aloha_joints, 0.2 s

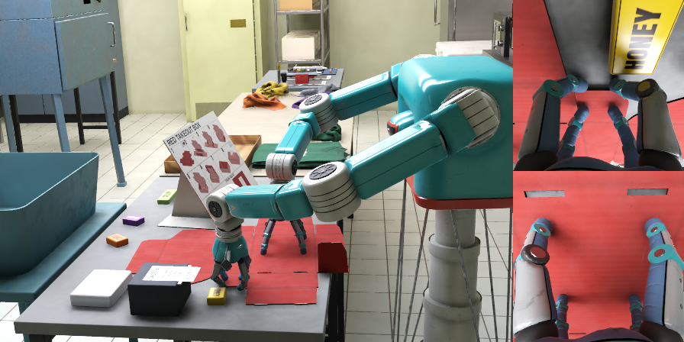R joints 69 24 -83 83 73 -75 -61, 433 -59 12, 0 0 -100, -71 70 0, 126, tips 0 -73 123, 73 0 123, 0 73 123, -73 0 124. L joints 61 34 -68 65 81 -69 -95, 544 180 16, 1 -20 -98, 69 71 -13, 39, tips 0 26 123, 26 0 123, 0 -26 123, -26 0 123. Torso joints 486. Base. Camera 333 1661 714, 9 -96 -28, -100 -8 -4
[1.071, 0.600, -1.187, 1.126, 1.419, -1.205, -1.661, 0.31, 0.000, 0.026, 0.123, 0.026, 0.000, 0.123, 0.000, -0.026, 0.123, -0.026, 0.000, 0.123, 1.206, 0.414, -1.454, 1.451, 1.266, -1.304, -1.059, 1.00, 0.000, -0.073, 0.123, 0.073, 0.000, 0.123, 0.000, 0.073, 0.123, -0.073, 0.000, 0.124, 0.486, 0.000, 0.000, 0.000]

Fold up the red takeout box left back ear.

[1.072, 0.576, -1.186, 1.101, 1.424, -1.202, -1.666, 0.32, 0.000, 0.027, 0.124, 0.026, 0.000, 0.123, 0.000, -0.027, 0.123, -0.027, 0.000, 0.123, 1.191, 0.406, -1.461, 1.434, 1.262, -1.288, -1.065, 0.93, 0.000, -0.068, 0.125, 0.065, 0.000, 0.126, 0.000, 0.069, 0.124, -0.070, 0.000, 0.125, 0.485, 0.000, 0.000, 0.000]
